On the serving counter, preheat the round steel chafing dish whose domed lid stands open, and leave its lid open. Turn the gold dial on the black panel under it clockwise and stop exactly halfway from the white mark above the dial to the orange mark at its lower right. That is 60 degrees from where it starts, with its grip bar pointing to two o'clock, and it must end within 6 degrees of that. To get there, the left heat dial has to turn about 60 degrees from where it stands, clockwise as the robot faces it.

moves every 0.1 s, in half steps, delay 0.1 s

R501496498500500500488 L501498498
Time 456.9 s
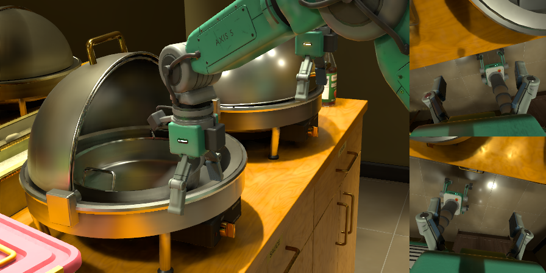C520 R552582537500600500547500588116e635513542 L491602460500600500547500588116e543514400

R495506487503500503500
R486522471504500509469
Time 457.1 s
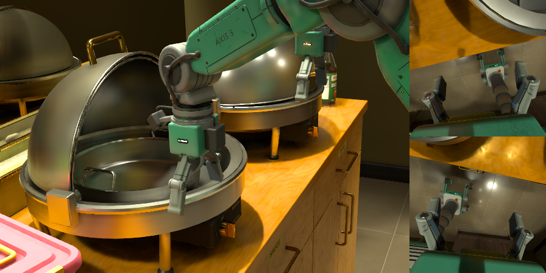C520 R551582537500600500547500588116e635513542 L491602460500600500547500588116e543514400

R475540453508498514500
R464550441509498520460
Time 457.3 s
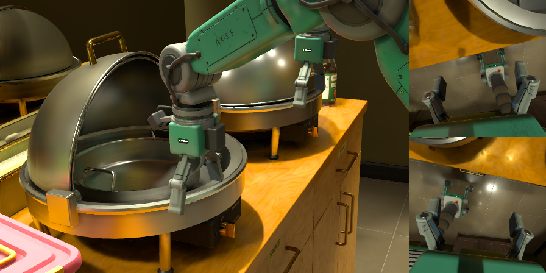C520 R549586534496600502547500588113e635512541 L491602460500600500547500588116e543514400

R456558435512498522460
R454562435512498522464e451494461
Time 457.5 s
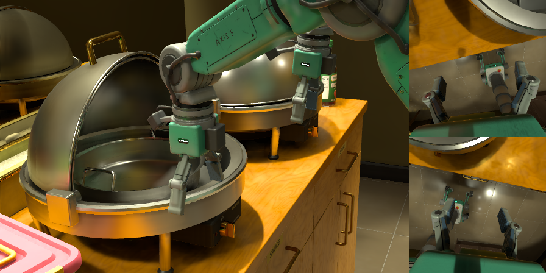C520 R545592528489599506547500588069e632511538 L491602460500600500547500588116e543514400

R453564438510498522500
R451562440510498524474
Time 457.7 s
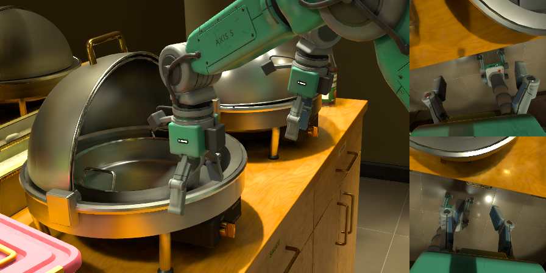C520 R540599521482598510546499589046e627510533 L491602460500600500547500588116e543514400

R450562443510500524500
R448562443510500522500
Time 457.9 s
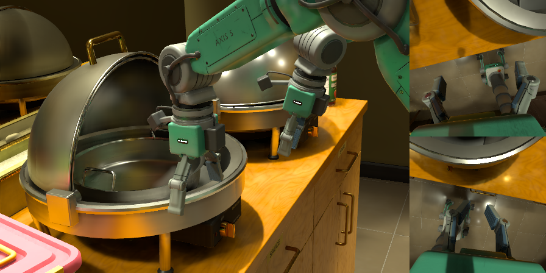C520 R535606516474596514546500589026e621509527 L491602460500600500547500588116e543515400

R460546457508498516500e443510447 L501496496
R482522478e470520506
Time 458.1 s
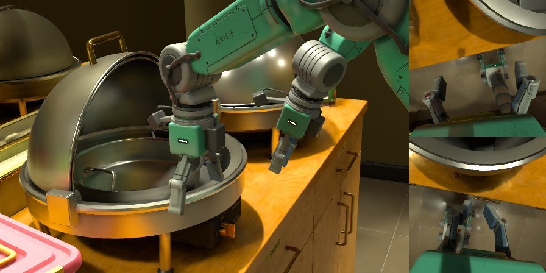C520 R530612510467593517546500589026e614508518 L491602460500600500547500588116e543515400

Re492524548
Re497528561
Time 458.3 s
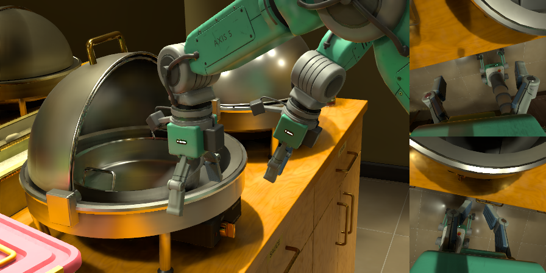C520 R528614508466592518545499589026e611510517 L491602459500600500547500588116e543514400

R492512494502500506495e481526530
R468538473505500513500e450520467
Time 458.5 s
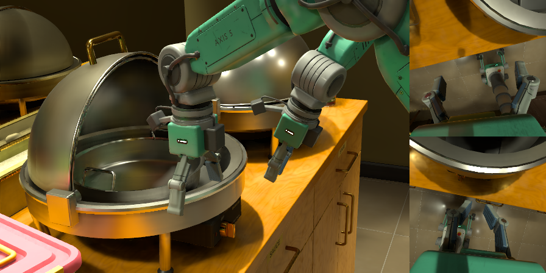C520 R528614509465592518545500589026e611512523 L491602459500600500547500588116e543514400

R452556457508498516500e430518421
R449556453509498518500e430522413
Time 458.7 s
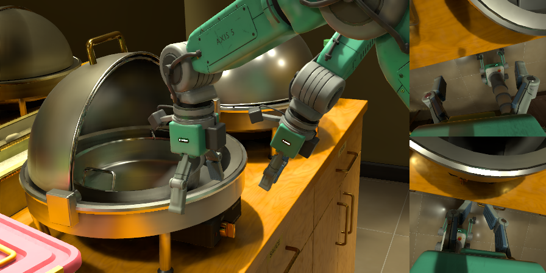C520 R524619506460590520545500589026e607514521 L491602460500600500547500588116e543514400

R457546462508500516500e441528433
R468534471505500513500
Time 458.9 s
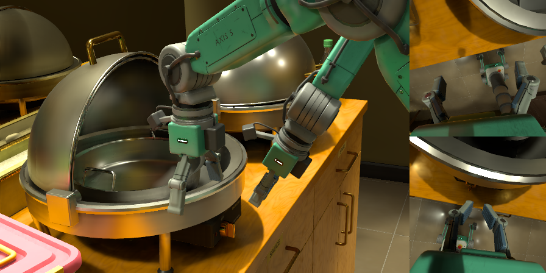C520 R519625501455586522544500590021e600516511 L491602460500600500547500588116e543514400

R479520485
R492506494501498504500
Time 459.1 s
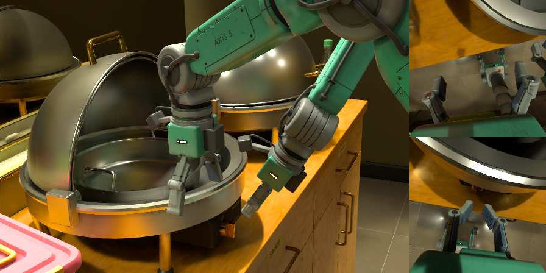C520 R515629499452584524545500589021e595518506 L491602459500600500547500588116e543514400

hold
R504496501
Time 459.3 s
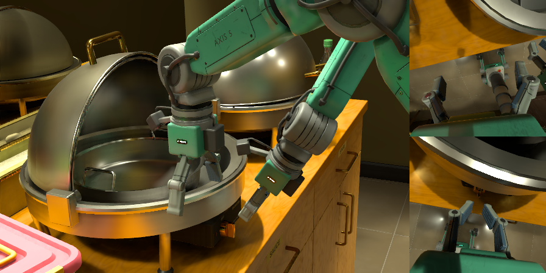C520 R515629498451584524544500590021e594519504 L491602459500600500547500588116e543514400

hold
R497508503
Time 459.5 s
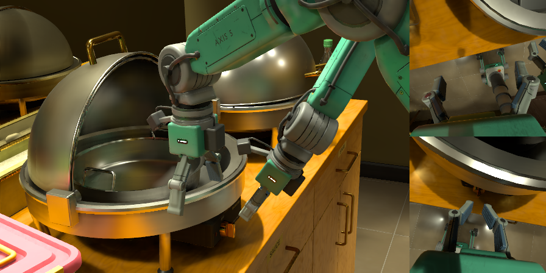C520 R515629498451584524544500590021e594519504 L491602459500600500547500588116e543514400

R484528508500502500500
R476542512
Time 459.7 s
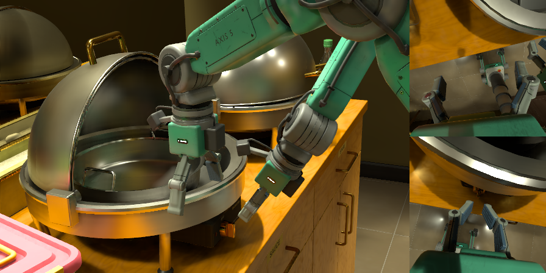C520 R514631499451584524544500590021e593520504 L491602459500600500547500588116e543514400

R478542512
R486530508501500502500
